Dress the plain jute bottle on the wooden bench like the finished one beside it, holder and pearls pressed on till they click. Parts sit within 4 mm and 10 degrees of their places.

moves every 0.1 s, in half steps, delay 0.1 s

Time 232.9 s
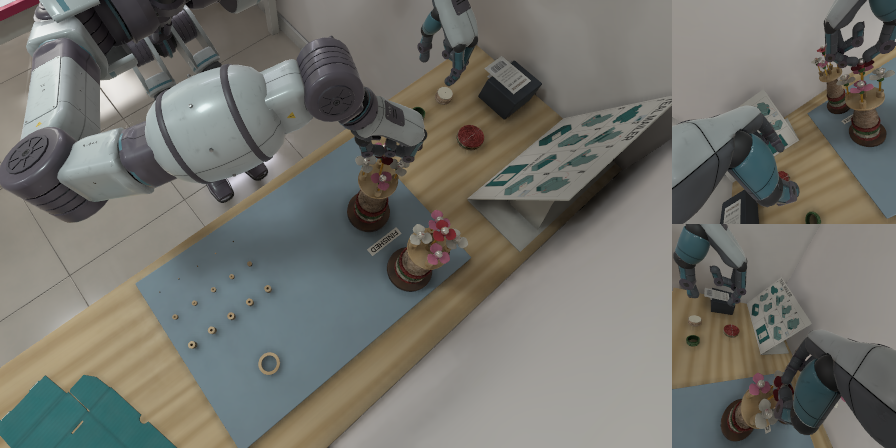C570 R525662344500600500600500498000t524542634i527569636m509555583e392640319 L554665404500600499437500578036t522481653i521403655m509446593e548654531

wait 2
Rt500502499i500498499
Rt501500500i500499500
Rt500499500i500501500
Rt500499500
Rt500498500i500502500
Rt500498500i500502500
Rt500494500i499506500m500500501
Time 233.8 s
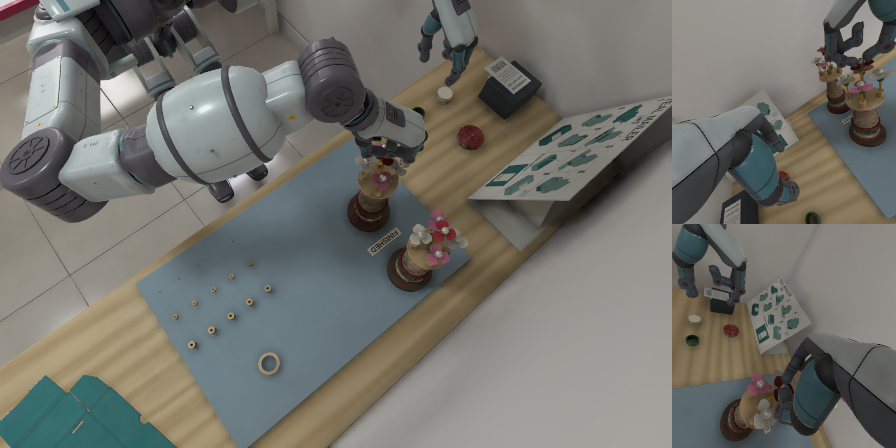C570 R525662344500600500600500498002t524540633i527570636m509555583e392640319 L554665404500600499437500578036t522481653i521403655m509446593e548654531

R500494500t500493500i498510499m500499505
R500472500500502500500t500490502i498512499m500499507e503476508
R496450498t501490502i499512500m500500507
R473440489500508500500t500490501i499511500
R445444474500512500500t498490506i499510502m500500503
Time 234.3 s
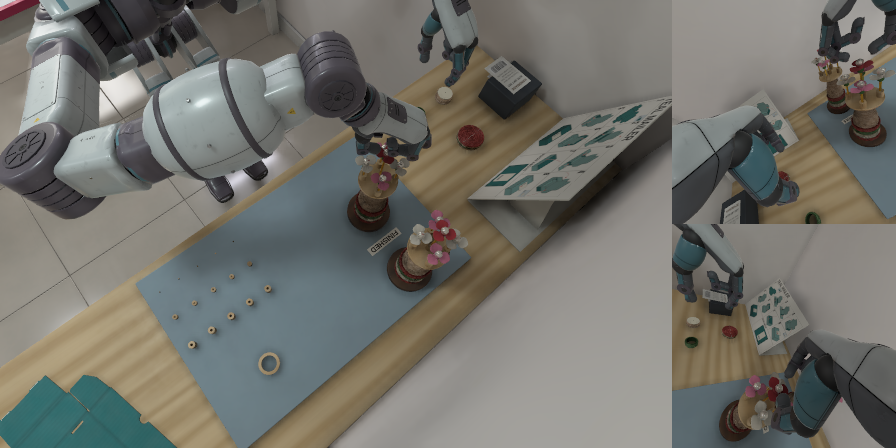C570 R524658344500600500600500497019t524529635i525584635m509554590e392637320 L554665404500600500437500578036t522481653i521403655m509446593e548654531

R418460459500514500500t496490511i497510507e424484482
R403478451500514500500t496492511i497508509e408490478
R397490449500514500500t497497505e400500477
R400492453500514502500t501500499e403504481
R418492461500510502500t502502497e423504488
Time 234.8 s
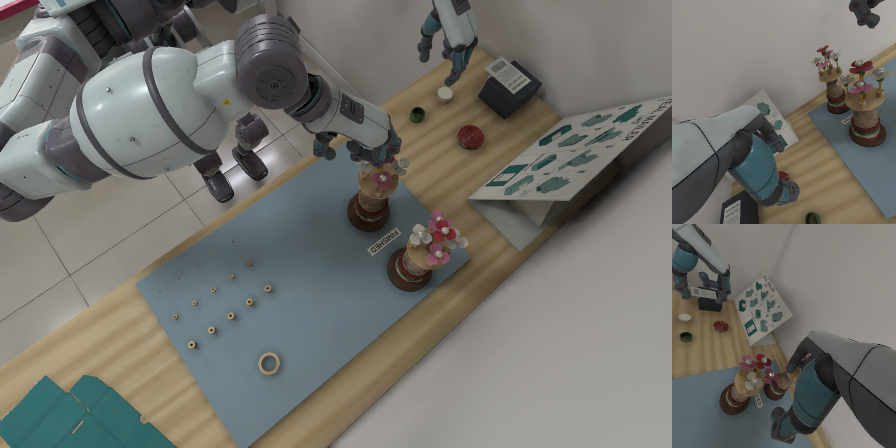C570 R505649335501600500599499485040t520516647i522598644m509554593e373633316 L554665404500600499437500578036t522481653i521403655m509446593e548654531

R441492471500508502500e447504492
R469498485t501501499e474500497
hold
hold
R502500500
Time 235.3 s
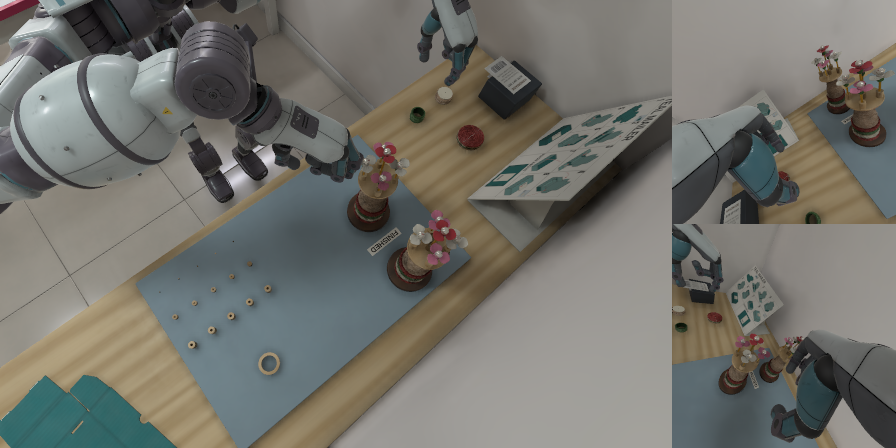C570 R491648328500600500598500480038t522518644i522598645m509554593e361634314 L554665404500600499437500578036t522481653i521403655m509446593e547654531

hold
R507502509
R523506525
R544512543
R560516557e555492510
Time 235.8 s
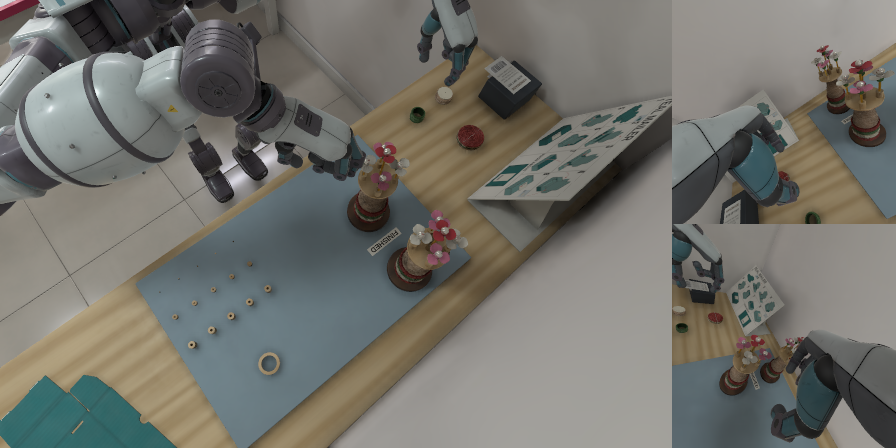C570 R493648330500600500598500480038t522518644i522598645m509554593e363634315 L554665404500600500437500578036t522481653i521403655m509446593e547654531

R566518563e563486515
R565516565e565486517
R564516563e564486519
R562516561
R549520548
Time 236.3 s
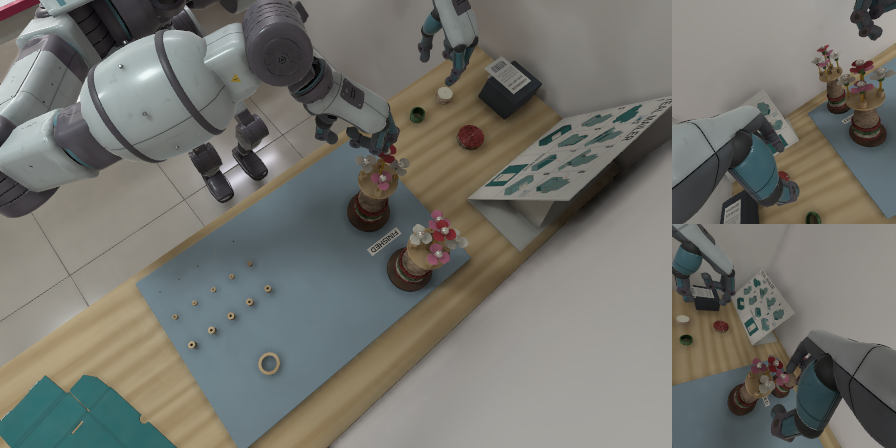C570 R509652346499600500598501480038t522518644i522598645m509554593e379631318 L554665404500600499437500578036t522481653i521403655m509446593e548654531

R531526530
R513530511
R502530502
R498522498
hold
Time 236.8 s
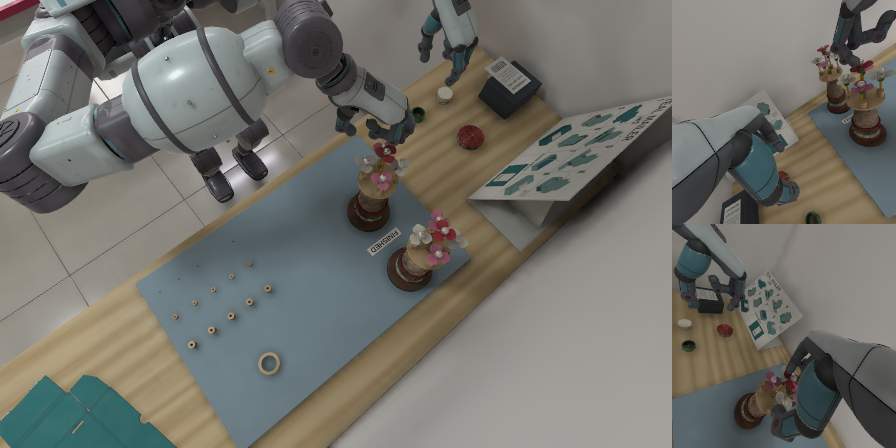C570 R517658353499600500598500480038t522518644i522598645m509554593e386632320 L554665404500600499437500578036t522481653i521403655m509446593e548654531

R500504500
hold
hold
hold
R498500496
R498500496
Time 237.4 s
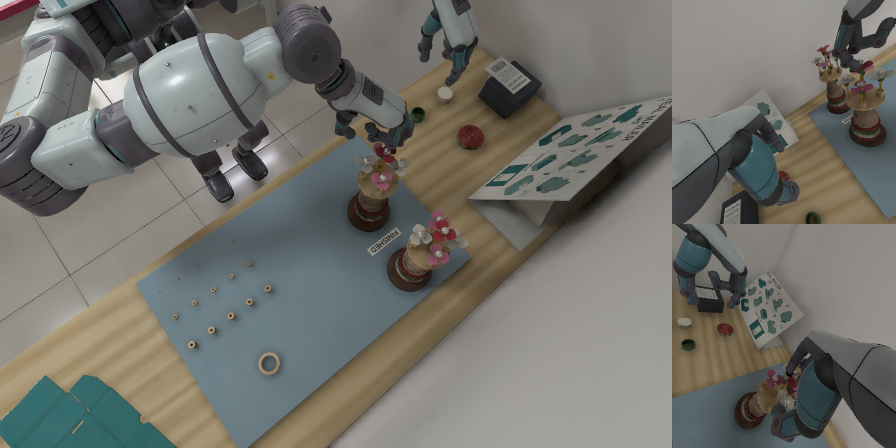C570 R516660352500600500598500480038t522518644i522598645m509554593e386633319 L554665404500600499437500578036t522481653i521403655m509446593e548654531

R498500496
R498500496
R498500496
R498500496
R498500496
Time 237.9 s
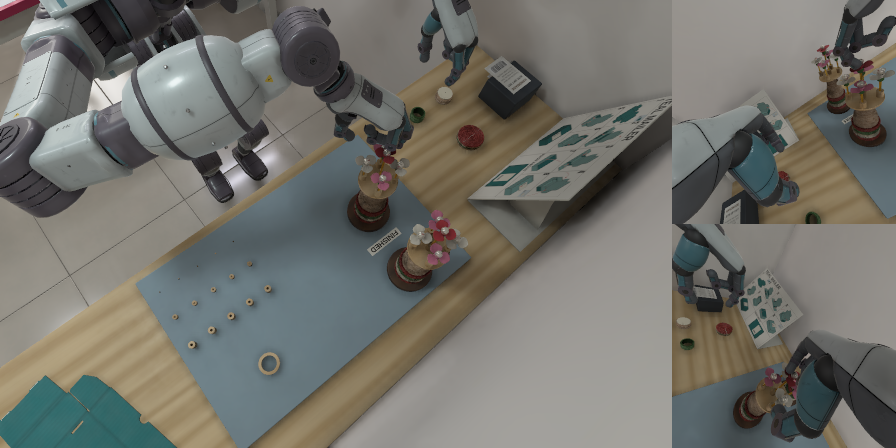C570 R516660351500600500598500479038t522518644i522598645m509554593e385634319 L554665404500600499437500578036t522481653i521403655m509446593e548654531

hold
hold
hold
R498500500
R498500498
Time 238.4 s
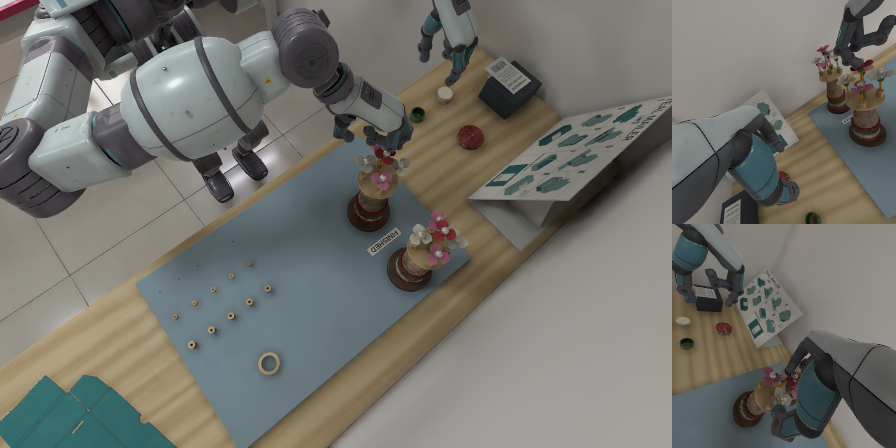C570 R516660351500600500598500480038t522518644i522598645m509554593e385634319 L554665404500600499437500578036t522481653i521403655m509446593e548654531

Re494492501
hold
hold
R500500500
hold
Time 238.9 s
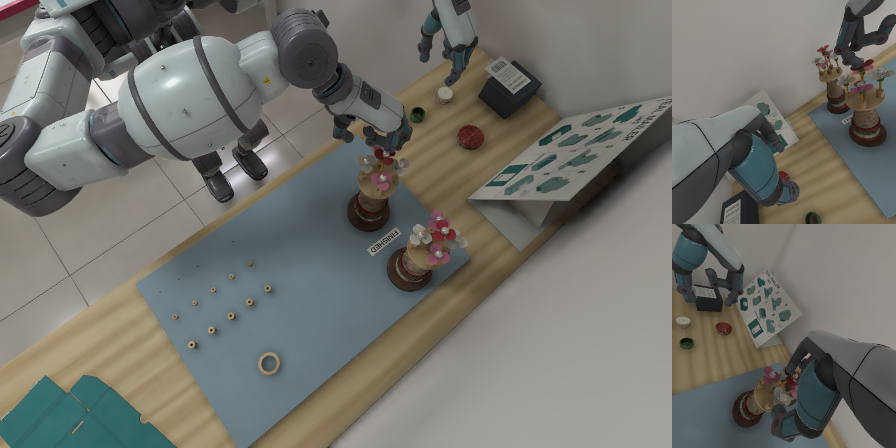C570 R516660350500600500598500480038t522518644i522598645m509554593e384633319 L554665404500600499437500578036t522481653i521403655m509446593e548654531

hold
R500500502
R502498504
R503496506
R503494506
R503494506
hold
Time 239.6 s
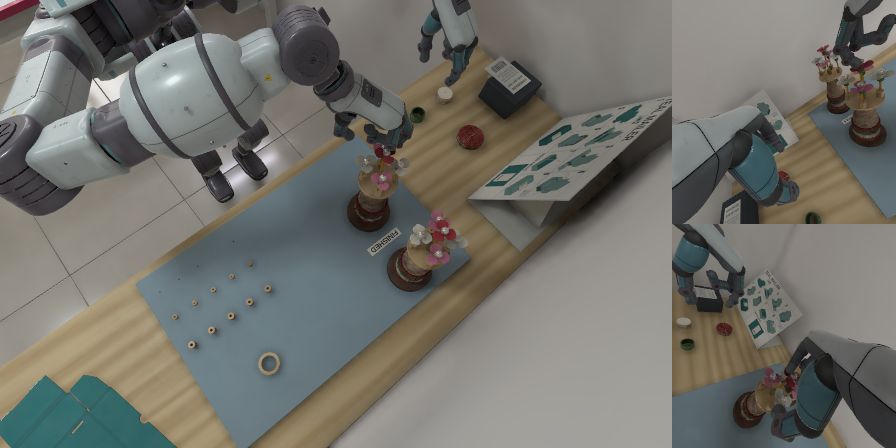C570 R516659351500600500598500480038t522518644i522598645m509554593e385632319 L554665404500600499437500578036t522481653i521403655m509446593e548654531

R502498502
hold
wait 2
R494502499
R490502499
R490502497
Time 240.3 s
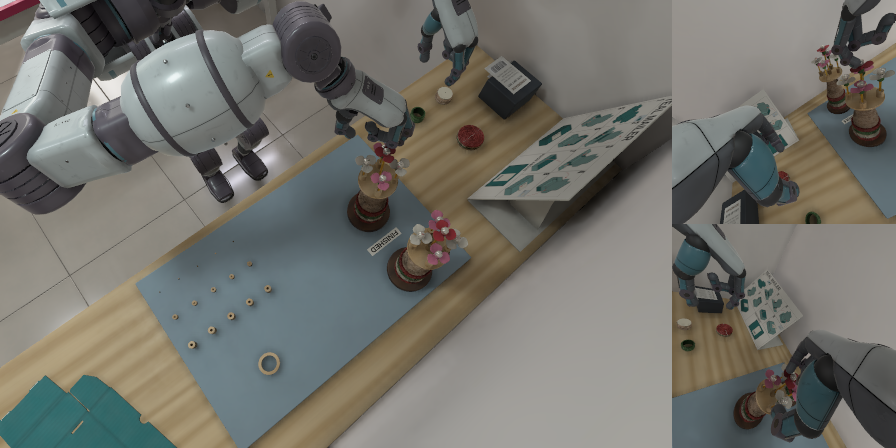C570 R516659352500600500598500480038t522518644i522598645m509554593e385632320 L554665404500600499437500578036t522481653i521403655m509446593e548654531

R496500496
R499500494
hold
R498500496
R498500496
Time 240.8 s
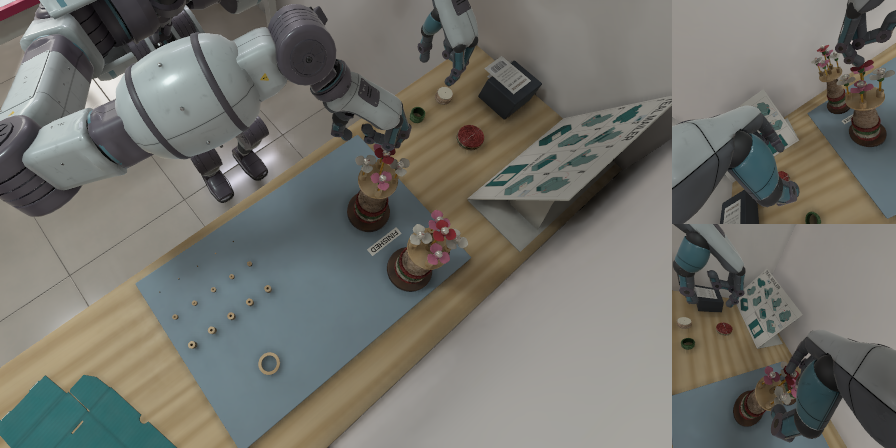C570 R515659351500600500598500480038t522518644i522598645m509554593e384633319 L554665404500600499437500578036t522481653i521403655m509446593e548654531

R499500494
hold
R500500496
hold
R500500500
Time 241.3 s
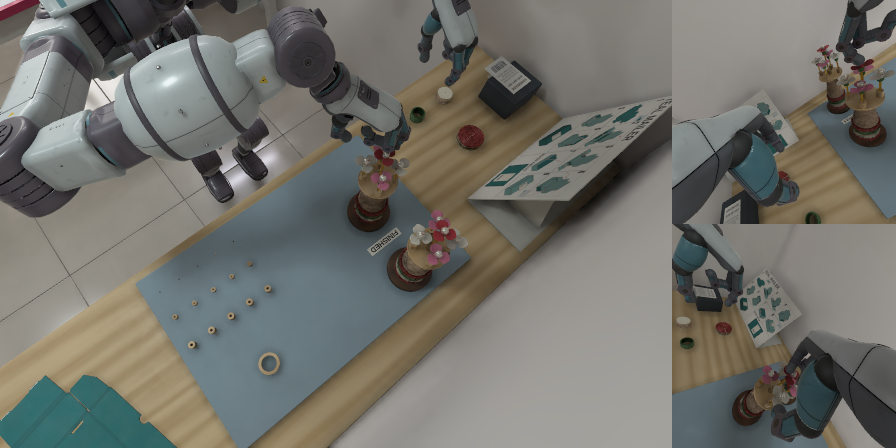C570 R515659350500600500598500480038t522518644i522598645m509554593e384633319 L554665404500600499437500578036t522481653i521403655m509446593e548654531

hold
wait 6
R500498502
hold
hold
hold
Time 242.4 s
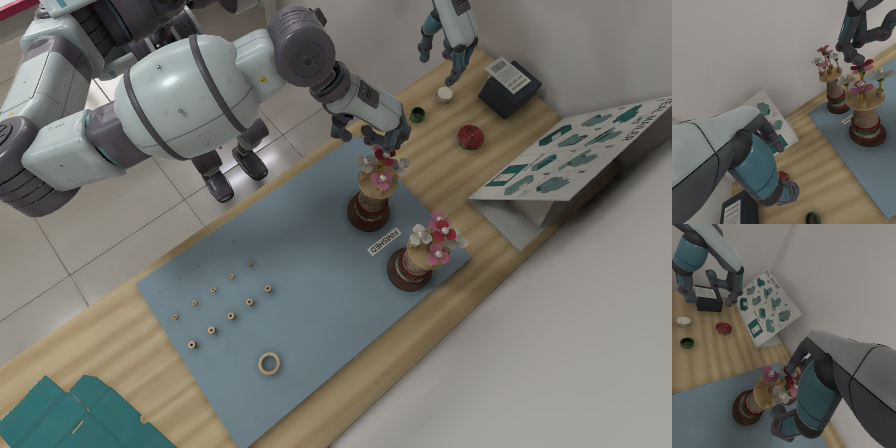C570 R515659350500600500598500480038t522518644i522598645m509554593e384633319 L554665404500600499437500578036t522481653i521403655m509446593e548654531

R502500502
R502496504
R501494506
hold
hold
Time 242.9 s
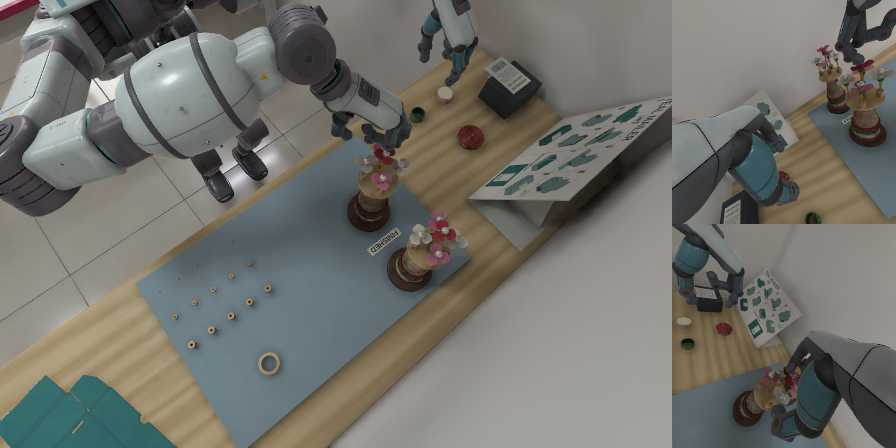C570 R515658351500600500598500480038t522518644i522598645m509554593e384632319 L554665404500600499437500578036t522481653i521403655m509446593e548654531

hold
hold
hold
R500478504
R498460502
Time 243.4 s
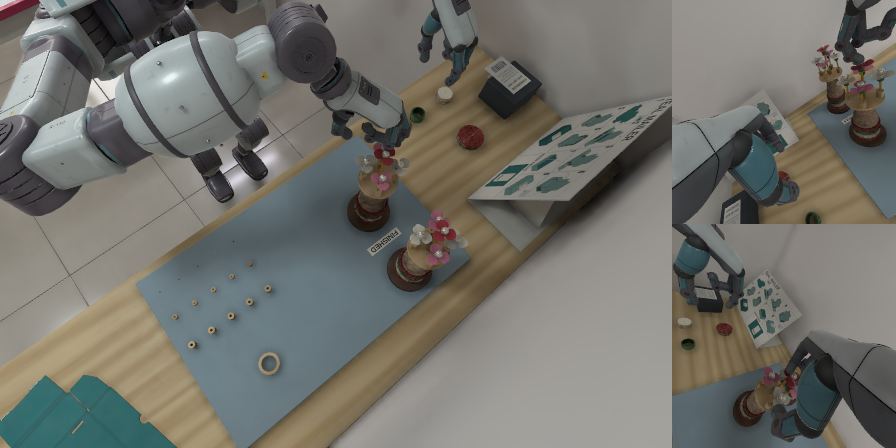C570 R515658351500600500598500480038t522518644i522598645m509554593e384632319 L554665404500600499437500578036t522481653i521403655m509446593e548654531

R481454486
R460466461e459492491
R440476437e435502483
R429484428e426510480
R428488426e426516480
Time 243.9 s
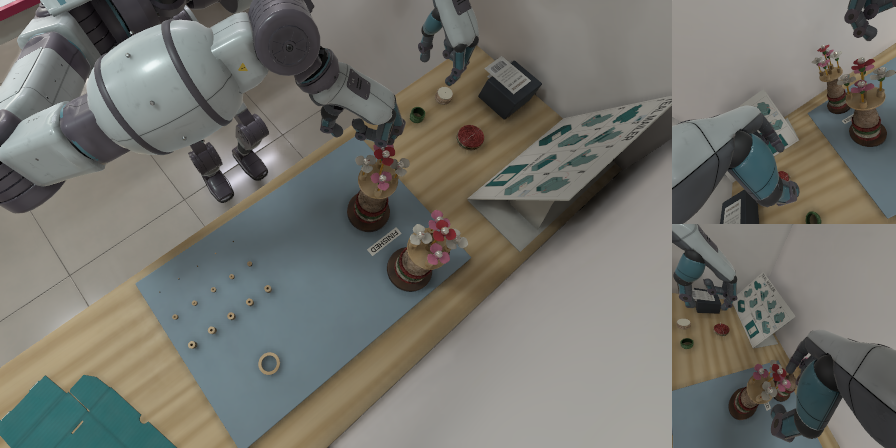C570 R508649345500600499598500480038t522518644i522598645m509554593e378630318 L555665404500600499437500578036t522481653i521403655m509446593e548654531

R433488432e431518482
R446490446e445514488
R460496459e462506494
R480496478
hold
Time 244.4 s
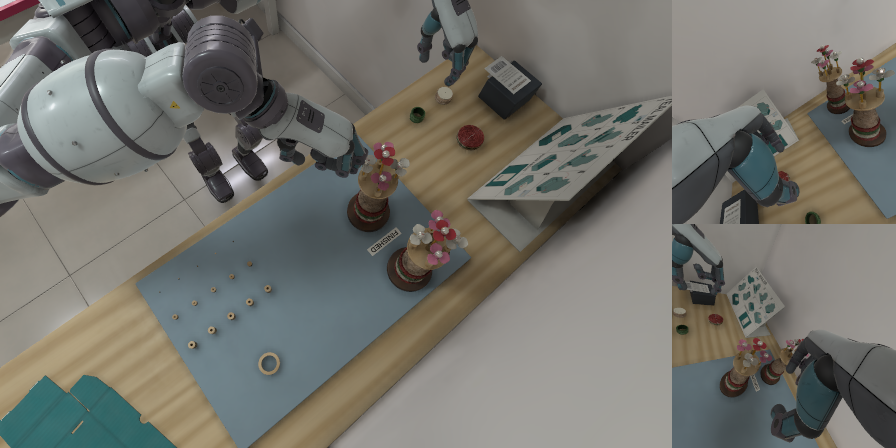C570 R492647329500600500598500480038t522518644i522598645m509554593e362634315 L554665404500600499437500578036t522481653i521403655m509446593e548654531

hold
hold
hold
hold
hold
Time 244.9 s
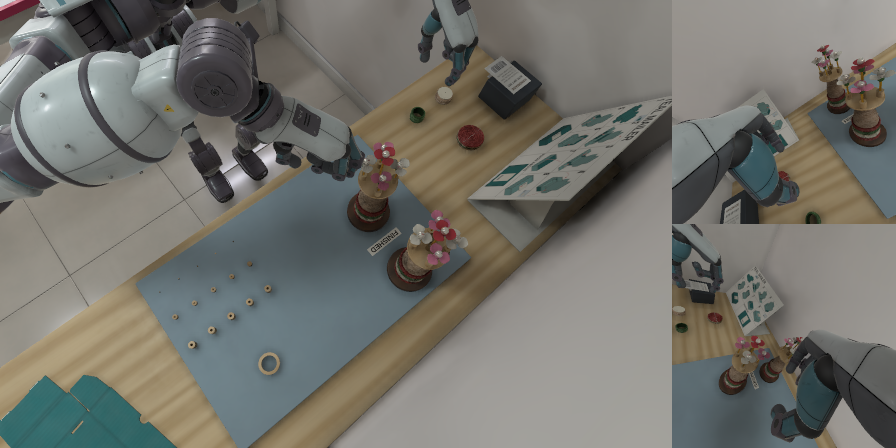C570 R492647329500600500598500480038t522518644i522598645m509554593e361633315 L554665404500600499437500578036t522481653i521403655m509446593e548654531

hold
hold
hold
hold
hold
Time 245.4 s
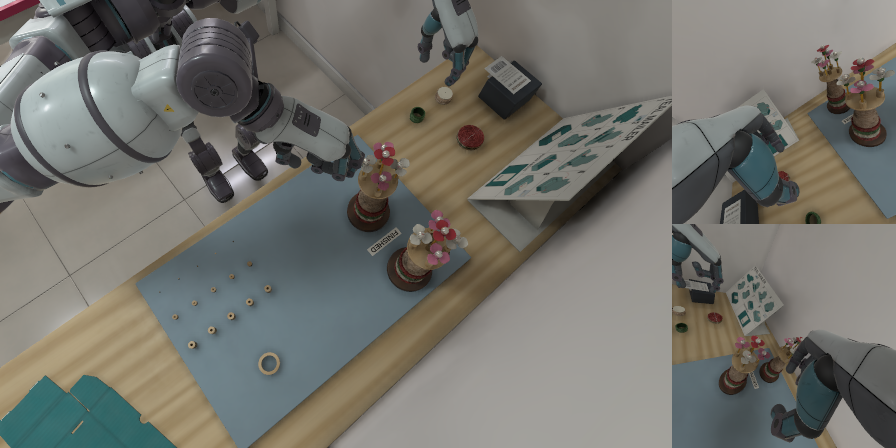C570 R492647329500600500598500480038t522518644i522598645m509554593e361633315 L554665404500600499437500578036t522481653i521403655m509446593e548654531

done
